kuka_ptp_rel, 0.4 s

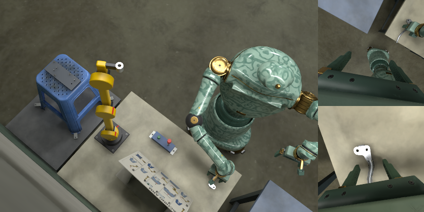R joints 85 7 -87 69 -143 100 41, 574 -14 25, 10 -2 -99, -15 -99 0, 66. L joints 145 52 -104 113 164 -123 102, 422 241 348, 0 0 -100, 0 -100 0, 110. Torso joints 240. Base. Camera 1002 -311 1877, -35 -8 -93, -39 92 7

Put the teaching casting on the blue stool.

R: PTP_REL {A1 -1.27, A2 -0.16, A3 0.01, A4 -0.53, A5 -0.33, A6 -1.26, A7 0.75}
L: PTP_REL {A1 -0.01, A2 -0.05, A3 0.00, A4 -0.02, A5 -0.01, A6 0.02, A7 0.01}
